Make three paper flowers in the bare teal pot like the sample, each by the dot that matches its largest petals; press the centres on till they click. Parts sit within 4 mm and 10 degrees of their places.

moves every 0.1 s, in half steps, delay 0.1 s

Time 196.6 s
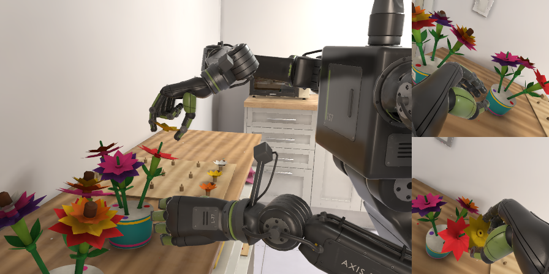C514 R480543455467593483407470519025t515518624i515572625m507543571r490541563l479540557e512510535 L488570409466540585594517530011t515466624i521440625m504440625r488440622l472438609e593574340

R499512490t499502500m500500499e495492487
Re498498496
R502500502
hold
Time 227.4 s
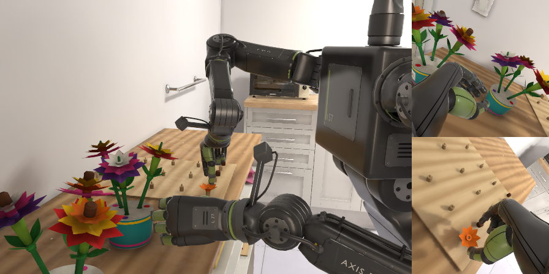C514 R505586502500600500482500598032t515514624i515579626m506543575r490541566l478539560e516503542 L488570409466540585594517530011t515466624i521440625m504440625r488440622l472438609e593574340

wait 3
R500500498
hold
R500498500
hold
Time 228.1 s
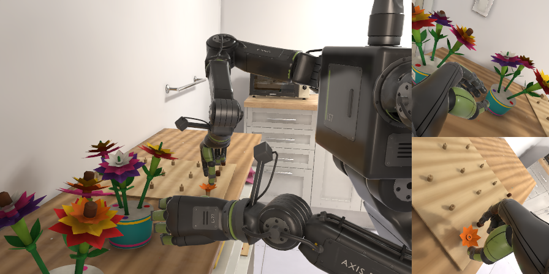C514 R505586501500600500482500598032t515514624i515579626m506543575r490541566l478539560e516503541 L488570409466540585594517530011t515466624i521440625m504440625r488440622l472438609e593574340

hold
R502516500t500499500i500501500
R502534498500502502500
R502540498
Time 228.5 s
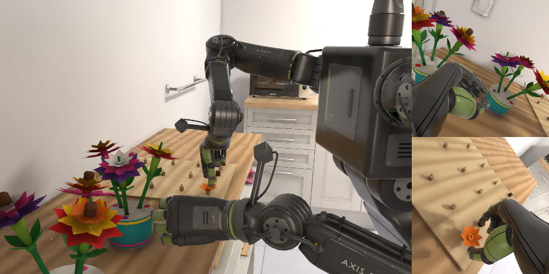C514 R505589501500600500482500598032t515514624i515580626m506543575r490541566l478539560e516504541 L488570409466540585594517530011t515466624i521440625m504440625r488440622l472438609e593574340

R502534500
R502524500
R502516500
R504508502
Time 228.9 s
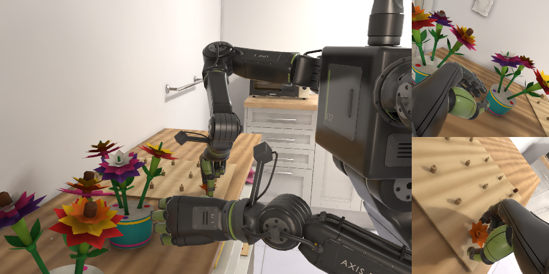C514 R505595501500600500482500598033t515514624i515580626m506543575r490541566l478539560e514509539 L488570409466540585594517530011t515466624i521440625m504440625r488440622l472438609e593574340

hold
hold
hold
Rt500512500i500488500
Rt500502500i500498500m500500499r500500499l501500499
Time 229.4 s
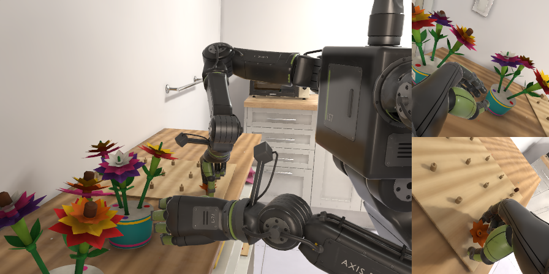C514 R505596501500600500482500598033t515514624i515580626m506543575r490541566l478539560e514510539 L488570409466540585594517530011t515466624i521440625m504440625r488440622l472438609e593574340

Rt500503500i500497500r500499500l501500500
Rt500504500i500495500
Rt500504500
Rt500504500m500500501
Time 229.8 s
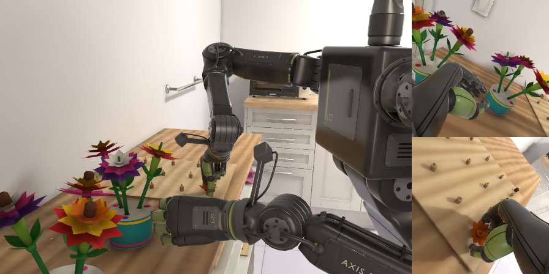C514 R505596501500600500482500598022t515521625i515572626m506543574r490540566l479539560e514510539 L488570409466540585594517530011t515466624i521440625m504440625r488440622l472438609e593574340

Ri500497499
Ri500497499m500500499r500500499l500500499
R502490500m500501500
R502474500500498500500m500500499
R499456494500490504500
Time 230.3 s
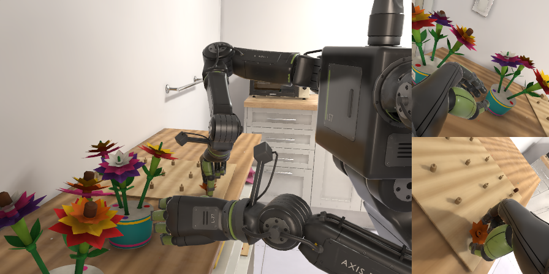C514 R505595501500600500482500598017t515523625i515567625m506543574r491540565l479539559e514509539 L488570409466540585594517530011t515466624i521440625m504440625r488440622l472438609e593574340

R494440479499476508500m500500499r500501499l500500499
R487434468501468512500
R484434460503466512500t500501500e499450476
R483436456500466514500
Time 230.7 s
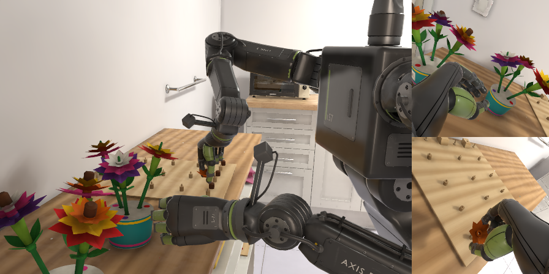C514 R502582496493600500465498594017t515523625i515567625m506543573r491541565l479539558e515502539 L488570409466540585594517530011t515466624i521440625m504440625r488440622l472438609e593574340

R483438454500464514500
R483440454501464512500
R481442454503466512500
R479442453500466514500
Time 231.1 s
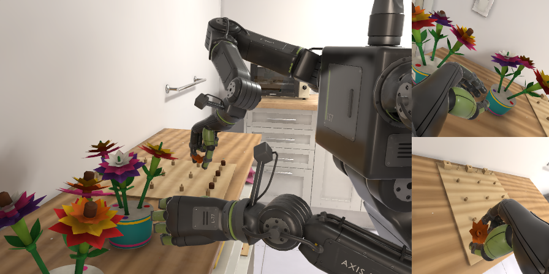C514 R498569486484599498442492581017t515524625i515567625m506543573r491541564l479539558e515492534 L488570409466540585594517530011t515466624i521440625m504440625r488440622l472438609e593574340

R479444451500466514500
R480446449500466514500
R478446449500464514500
R476448449500464514500
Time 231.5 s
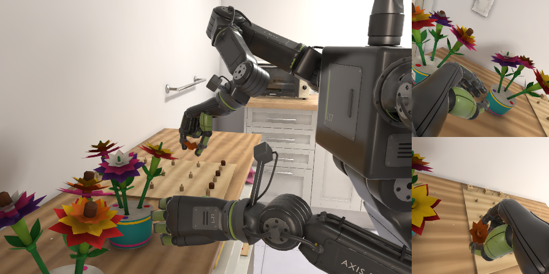C514 R493557474475597494425484564017t515524625i515567625m506543573r491541564l479539558e517485530 L488570409466540585594517530011t515466624i521440625m504440625r488440622l472438609e593574340

R476450449500466514500e511472491
R474454447501466512500e509474491
R472456445501464512500
R472466446499466512500
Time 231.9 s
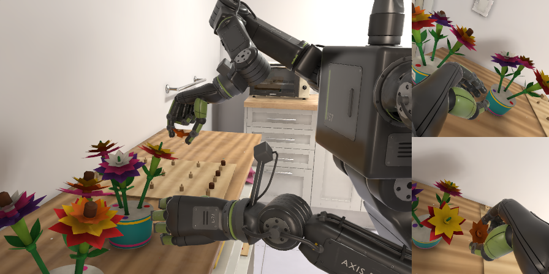C514 R487547462468594488413476542017t515524625i515567625m506543573r491541564l479539558e519479528 L488570409466540585594517530011t515466624i521440625m504440625r488440622l472438609e593574340

R471480452499472512500
R476494463499478510500
R484508478499482508500
R491512491
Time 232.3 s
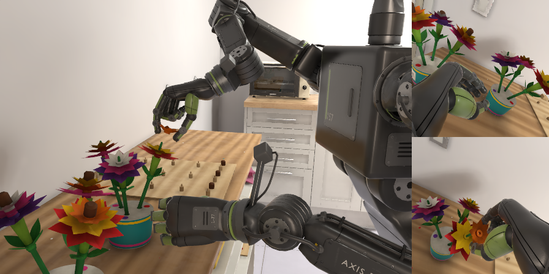C514 R481543452464591481408469524017t515524625i515567625m506543573r491541564l479539558e519479526 L488570409466540585594517530011t515466624i521440625m504440625r488440622l472438609e593574340

R498506500500496502500
hold
hold
hold
hold
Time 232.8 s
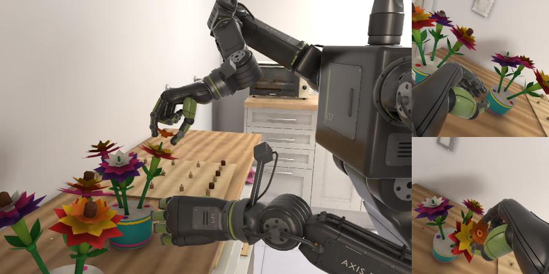C514 R480545451463591480408468521017t515524625i515567625m506543573r491541564l479539558e518480526 L488570409466540585594517530011t515466624i521440625m504440625r488440622l472438609e593574340

hold
hold
R504498504
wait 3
R498500500502500496500
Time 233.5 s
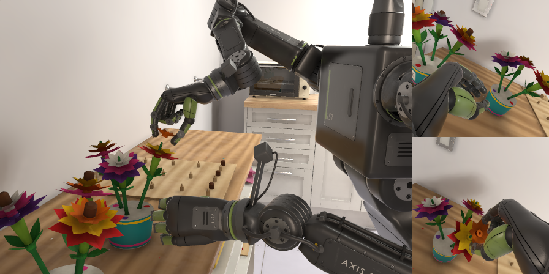C514 R480545452463591480408468521017t515524625i515567625m506543573r491541564l479539558e518480527 L488570409466540585594517530011t515466624i521440625m504440625r488440622l472438609e593574340

R496504498507500491500
R496504498
R498504500
R500504502
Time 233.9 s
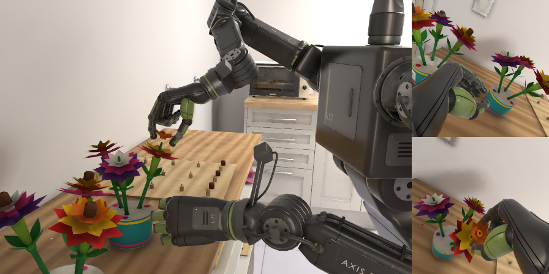C514 R479546451467593483406471520017t515524625i515567625m506543573r491541564l479539558e518480525 L488570409466540585594517530011t515466624i521440625m504440625r488440622l472438609e593574340

R502504502
R500506500
R500506500
R498506500
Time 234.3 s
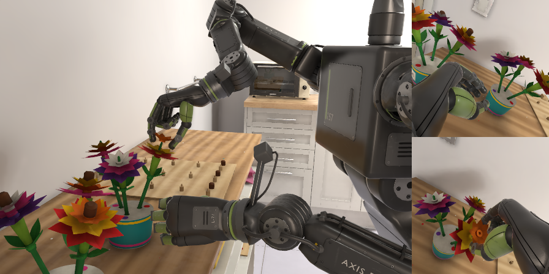C514 R478548451467593483406471520017t515524625i515567625m506543573r491541564l479539558e517481525 L488570409466540585594517530011t515466624i521440625m504440625r488440622l472438609e593574340

R498508502
R500506502
hold
hold
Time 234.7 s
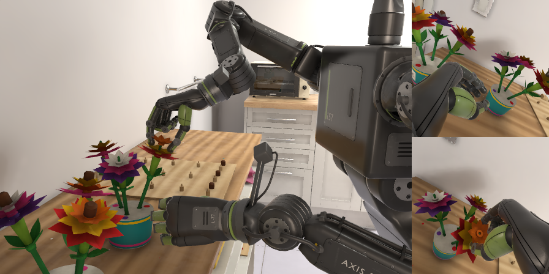C514 R478549451467593483406471520016t515524625i515567625m506543573r491541564l479539558e516482524 L488570409466540585594517530011t515466624i521440625m504440625r488440622l472438609e593574340

hold
Rt500498500i500503501
Rt500494500i500508501m500500501r499500501l500500501
Rt500491500i500511500m500500502
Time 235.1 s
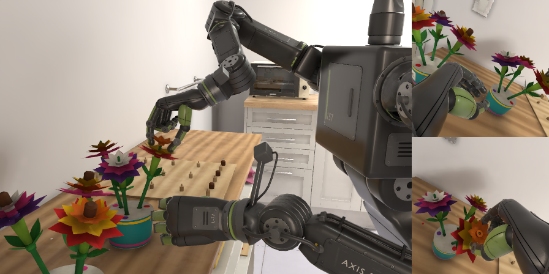C514 R478549451467593483406471520017t515523624i515568625m506543573r491541564l479539558e516482524 L488570409466540585594517530011t515466624i521440625m504440625r488440622l472438609e593574340

Rt500491500i500511500r500500501l500500501
hold
Rt500498500i500502500
hold
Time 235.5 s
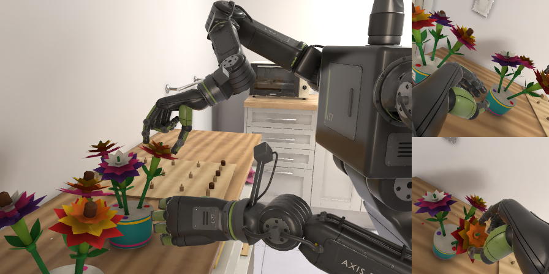C514 R478549451467593483406471520032t515514625i515580626m506543575r490541566l479539559e516482524 L488570409466540585594517530011t515466624i521440625m504440625r488440622l472438609e593574340

R504496502
R506490503
R507484505
R507480507
R507478507
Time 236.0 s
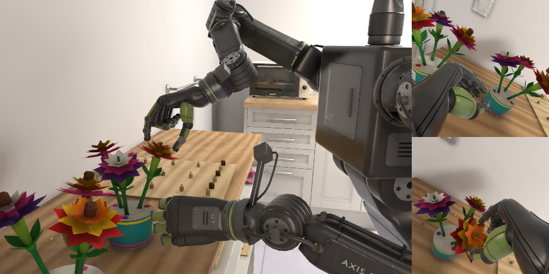C514 R479547451467593483406471520032t515514625i515580626m506543575r490541566l479539559e517481525 L488570409466540585594517530011t515466624i521440625m504440625r488440622l472438609e593574340

R506484505
hold
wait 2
Rt500497501i500504501m500500504
R504498502t500490501i503513501m499505522
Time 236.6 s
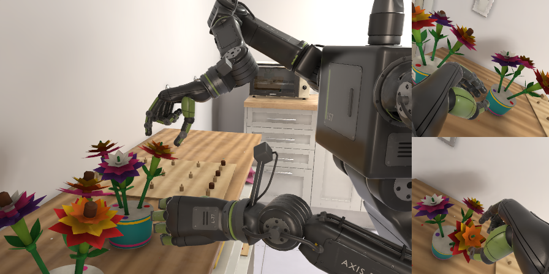C514 R479545451467593483406471520033t515514625i515580626m506543575r490541566l479539559e518480526 L488570409466540585594517530011t515466624i521440625m504440625r488440622l472438609e593574340

Rt500481500i505517500m498522541
Rt500479498i506520498m499554543
Rt500484497i506514497m500552526
Rt500492498m502539508
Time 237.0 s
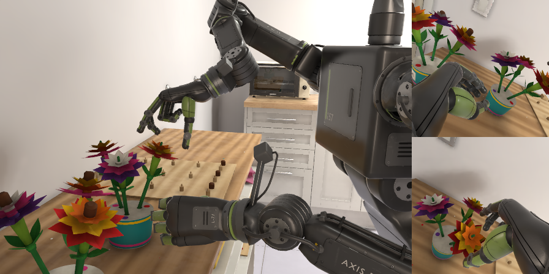C514 R479545452467593483406471520083t515493624i521602625m504580623r490541566l479539559e518480526 L488570409466540585594517530011t515466624i521440625m504440625r488440622l472438609e593574340

Rm502517500
hold
Ri500504499
R502498504500502500500t500510502i500497500m500494500
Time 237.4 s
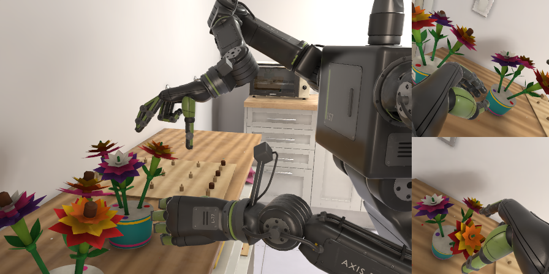C514 R479545452467593483406471520096t515488623i524602626m506606625r490541566l479539559e518480526 L488570409466540585594517530011t515466624i521440625m504440625r488440622l472438609e593574340

R504494515500508498500t500512501i500490500m500488500
R509492529500514496500t500514501i500488500m500488500
R517504548499522492500t500511500i500490500m500488500
R521520563499528490500t500512500i500489500m500488500e508500519
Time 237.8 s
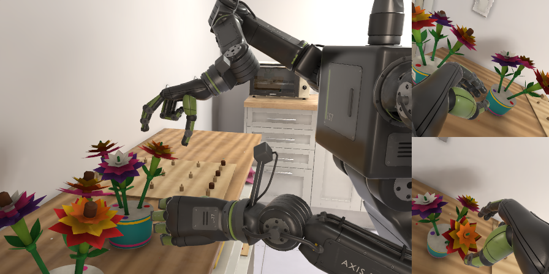C514 R480544456468594485408473527076t515502625i524592625m506594625r490541566l479539559e519479527 L488570409466540585594517530011t515466624i521440625m504440625r488440622l472438609e593574340

R524532569499532490500t500512500i500488500m500488500
R526536571499534490500t500511500i500489500m500488500
R526540569499536488500t500510500i500488500m500488500
R529540568499536488500t500509500i500488500m500488500
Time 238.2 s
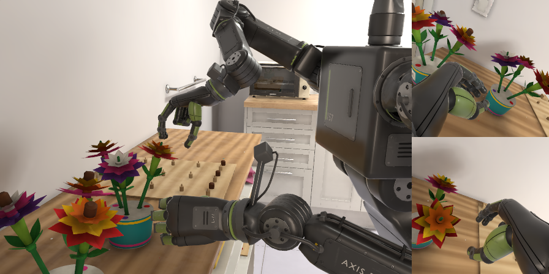C514 R485552470473596491415481549047t515516625i524578626m506578625r490541566l479539559e520481532 L488570409466540585594517530011t515466624i521440625m504440625r488440622l472438609e593574340

R529540568499534488500t500509500i500494500m500495500
R531542568499534490500t500503500i500496500m500495500
R533544566499534490500t500504500
R531542564499534488500t500500499i500498500m500498500
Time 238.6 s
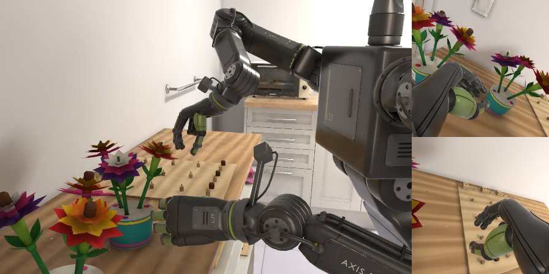C514 R492562485480598496429488570030t515524625i524568626m506569625r490541566l479539559e520486537 L488570409466540585594517530011t515466624i521440625m504440625r488440622l472438609e593574340

R533542564499534488500t500501500
R533540564499534488500t500501500m500499500e509522529
R535542562499534488500
R535542562499534490500
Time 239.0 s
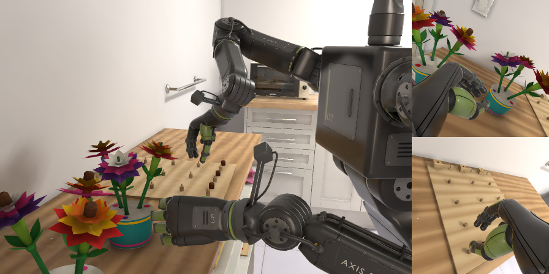C514 R498571499488599499448494585027t515525625i524567626m506568625r490541566l479539559e521492544 L488570409466540585594517530011t515466624i521440625m504440625r488440622l472438609e593574340

R535546562499534490500
R532546558499534488500
R527542547499528490500
R520536536499522492500
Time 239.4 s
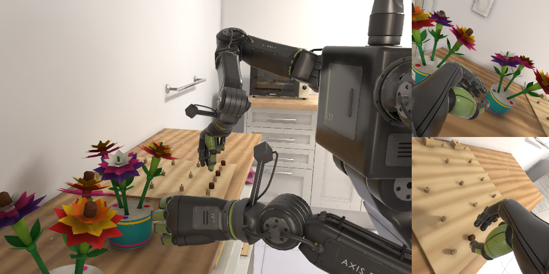C514 R505581511496600500471499596026t515526624i524567626m506567625r490541566l479539559e524498552 L488570409466540585594517530011t515466624i521440625m504440625r488440622l472438609e593574340

R513528524501518494500
R509522513500512496500
R506510505500506498500
hold
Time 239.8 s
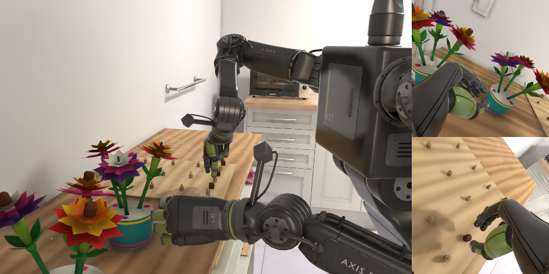C514 R508587516500600500482500598026t515526624i524567626m506567625r490541566l479539559e525503555 L488570409466540585594517530011t515466624i521440625m504440625r488440622l472438609e593574340

R502498500
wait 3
R500498498
hold
hold
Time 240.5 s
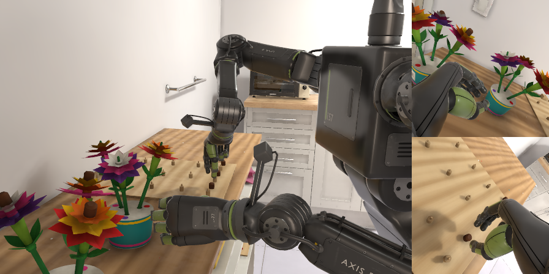C514 R508588516500600500482500598026t515526624i524567626m506567625r490541566l479539559e525503554 L488570409466540585594517530011t515466624i521440625m504440625r488440622l472438609e593574340

hold
R500512498
R500524496
R500532498
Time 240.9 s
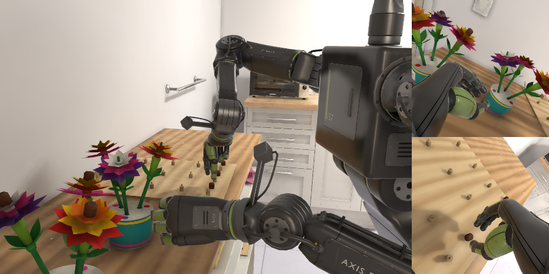C514 R508589515500600500482500598026t515526624i524567626m506567625r490541566l479539559e524504554 L488570409466540585594517530011t515466624i521440625m504440625r488440622l472438609e593574340

R502530500
R502524500
R504516500
R502508500
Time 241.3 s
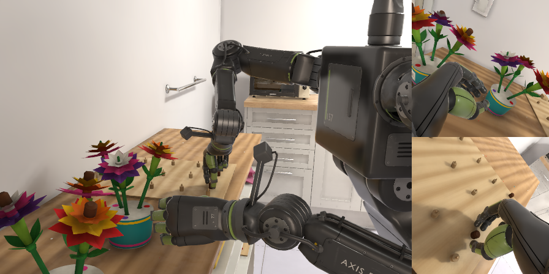C514 R508596515500600500482500598026t515526624i524567626m506567625r490541566l479539559e522508552 L488570409466540585594517530011t515466624i521440625m504440625r488440622l472438609e593574340

hold
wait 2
Rt500505500i500494500m500495500
hold
Rt500505500i500494500m500495500
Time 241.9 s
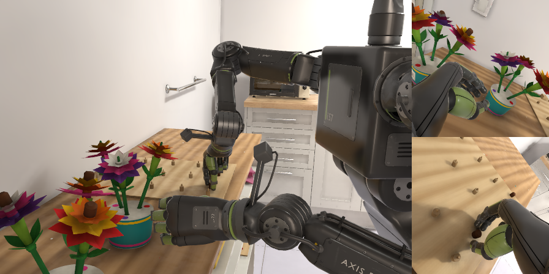C514 R508596515500600500482500598024t515527625i524566626m506566625r490541566l479539559e522509552 L488570409466540585594517530011t515466624i521440625m504440625r488440622l472438609e593574340

Rt500505500i500494500m500495500
Rt500505500i500494500m500495500
Rt500505500i500493500m500494500
Rt500502499i500497499m500499499
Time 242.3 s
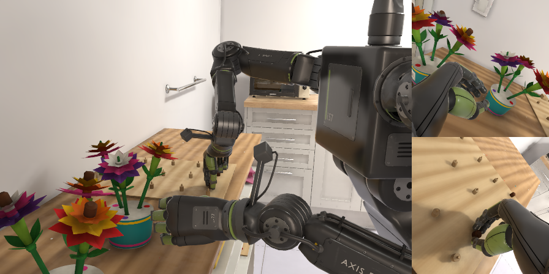C514 R508596515500600500482500598011t515533625i524558626m506559626r490541566l479539559e522509552 L488570409466540585594517530011t515466624i521440625m504440625r488440622l472438609e593574340

Rt500507498i499497498m500498498r500500499l500500499
Rt501511497i499496498m500497498r500500497l501500497
Rt501510497
R502490500m499495498r500500497l501501497
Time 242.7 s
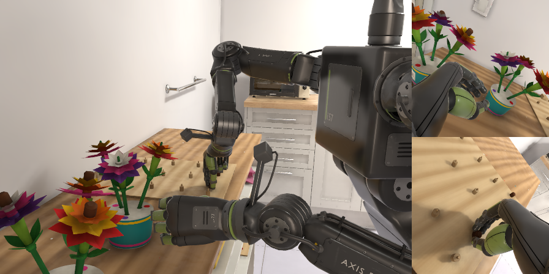C514 R508596515500600500482500598009t515534625i524556626m507559625r490541564l479539558e522509552 L488570409466540585594517530011t515466624i521440625m504440625r488440622l472438609e593574340

R502474500i499495498r500500497l501500498e504480500
R496456498498494502500l500500498
R489444491496486500500m500495498r500500497l500500498
R476440479494478497500
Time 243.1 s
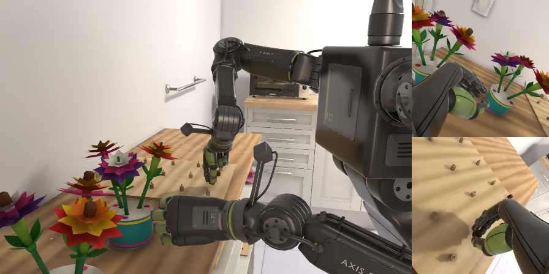C514 R507591515500600500481500598008t515534624i524556625m506558625r491540561l479539555e523505553 L488570409466540585594517530011t515466624i521440625m504440625r488440622l472438609e593574340

R459440467492470497500r499501497l500501498
R446440458490466499500
R443442453490464499500
R443446453488464497500r500501499l500501499
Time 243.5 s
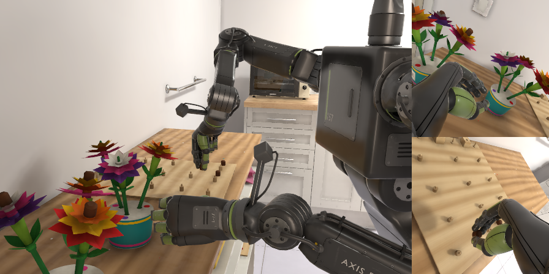C514 R499579508502600494461506592008t515534624i524556625m506558625r490541558l479540552e526497554 L488570409466540585594517530011t515466624i521440625m504440625r488440622l472438609e593574340

R441448451488464497500
R441450451488462499500e498476484
R439450451490462499500r500501499l500501499
R441450451490464499500
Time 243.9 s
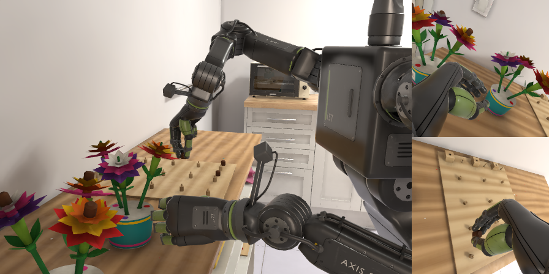C514 R486567497507599488438514577008t515534624i524556625m506558625r490542557l478541552e526492551 L488570409466540585594517530011t515466624i521440625m504440625r488440622l472438609e593574340

R439452449488464499500
R439454449488464499500
R440456447488462499500
R440456447488462499500
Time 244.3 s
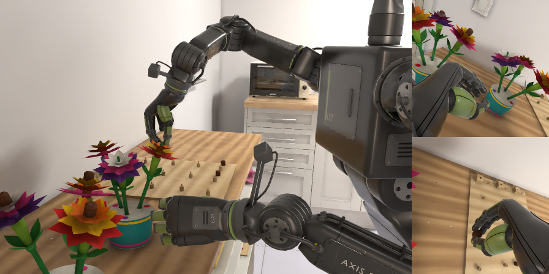C514 R473557486513598483420521556008t515534624i524556625m506558625r490543556l478542551e523490547 L488570409466540585594517530011t515466624i521440625m504440625r488440622l472438609e593574340

R440456447490464499500
R440458445490464499500
R438460443488464499500
R438464443488462499500
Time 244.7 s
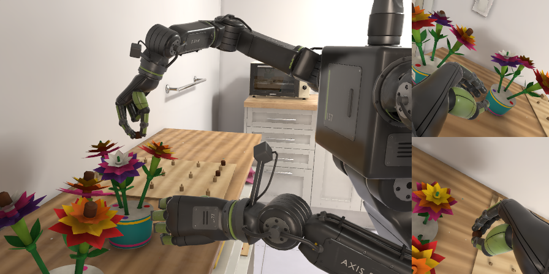C514 R460548474520596480408525530008t515534624i524556625m506558625r490543556l478542551e518490539 L488570409466540585594517530011t515466624i521440625m504440625r488440622l472438609e593574340

R438466441490462499500
R444474443490466499500
R455486449490472499500
R472498461492478499500
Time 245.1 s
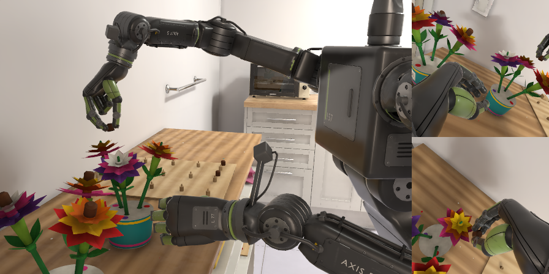C514 R446541461528594479404529502008t515534624i524556625m506558625r490543556l478542551e512494525 L488570409466540585594517530011t515466624i521440625m504440625r488440622l472438609e593574340

R487508474496484502500
R497512488498492502500
hold
hold
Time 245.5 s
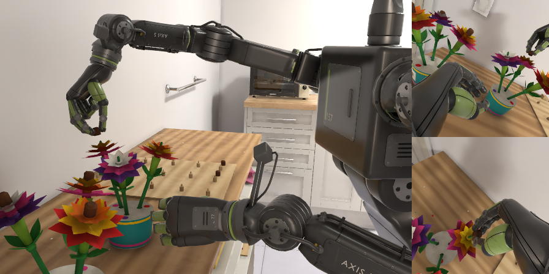C514 R442542454531593480405529490008t515534624i524556625m506558625r490543556l478542551e509498518 L488570409466540585594517530011t515466624i521440625m504440625r488440622l472438609e593574340

hold
hold
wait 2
R504498504
hold
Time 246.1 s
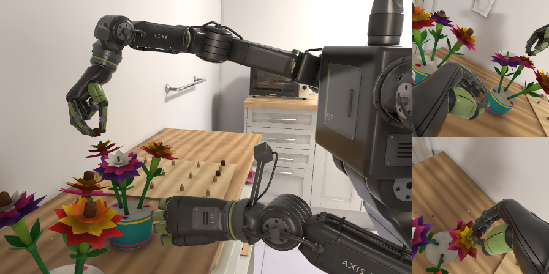C514 R442543454530593479405529490008t515534624i524556625m506558625r490543556l478542551e509498518 L488570409466540585594517530011t515466624i521440625m504440625r488440622l472438609e593574340

hold
R504496502498498500500
hold
R502498502500500500500
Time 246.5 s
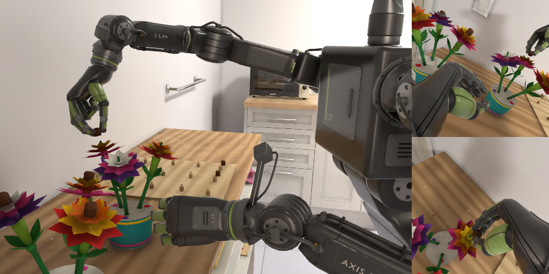C514 R442542455531593479405529489008t515534624i524556625m506558625r490543556l478542551e509498518 L488570409466540585594517530011t515466624i521440625m504440625r488440622l472438609e593574340

R504500496506498499500
R509500493509496495500
R509502495506498497500
R506504499
